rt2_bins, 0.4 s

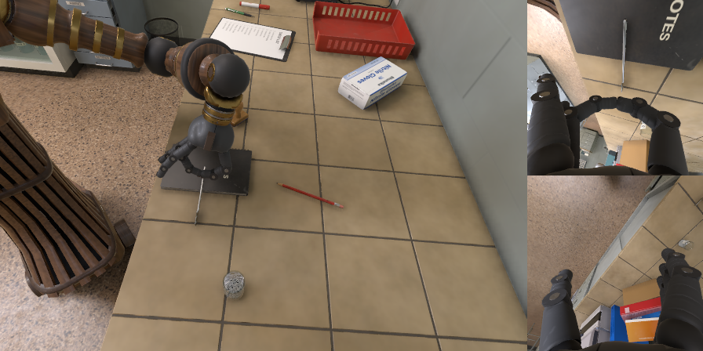R 662 22 373, 0 0 -100, 0 100 0, 126, tips 0 -75 145, 23 74 147, 0 74 147, -23 74 147. L 515 441 92, 10 -42 -90, 68 69 -25, 0, tips 0 10 128, 23 -89 140, 0 -3 130, -23 -79 145. Camera 879 289 636, -42 40 -81, 61 79 8

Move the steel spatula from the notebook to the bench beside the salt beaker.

0 128 128 128 128 128 128 0 128 128 128 128 128 128 128 128 128 128 128 128 125 124 96 157 136 131 213 128 137 130 128 120 122 128 114 131 128 114 119
